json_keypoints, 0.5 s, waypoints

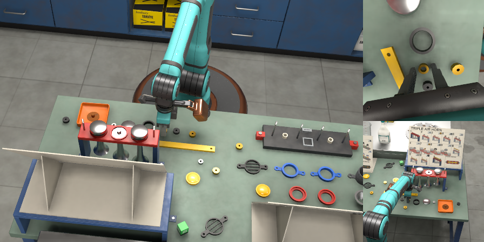R 518 -136 18, 0 0 -100, -100 9 0, 35. Camera 1609 -147 1374, -64 4 -77, 0 100 5
{"arm": {"points": [518.0, -135.9, 137.6, 545.8, -138.2, 17.7, 490.7, -133.3, 17.6]}}

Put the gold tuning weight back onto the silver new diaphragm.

{"arm": {"points": [518.9, -136.1, 137.5, 536.1, -137.3, 17.4, 500.6, -134.1, 17.6]}}
